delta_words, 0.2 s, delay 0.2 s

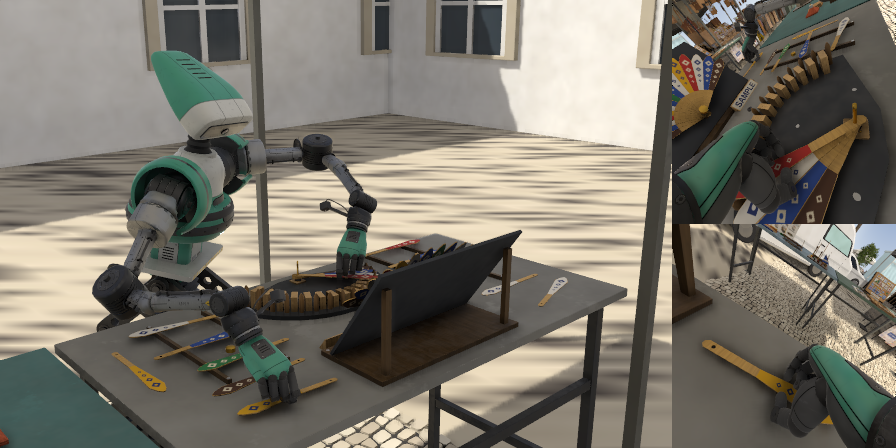R -114 752 1345, 12 99 8, 65 -2 -76, 9, tips 18 29 107, 18 62 109, 6 44 69, -10 41 61, -22 40 55. L 5 728 1966, -15 99 2, 18 1 98, 8, tips 17 -30 107, 18 -63 108, 6 -43 69, -10 -41 61, -21 -40 55. Base. Camera 757, 0 28 96, 100 1 0

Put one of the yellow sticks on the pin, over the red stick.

R left 22 up 82 away 26 ccw 6 close 4t500501499i500496498m500500500r500500500l500500501 L up 16 away 1 tipaway 0 open 8t500506500i500494500m500500502r500500502l500500502 B500500500
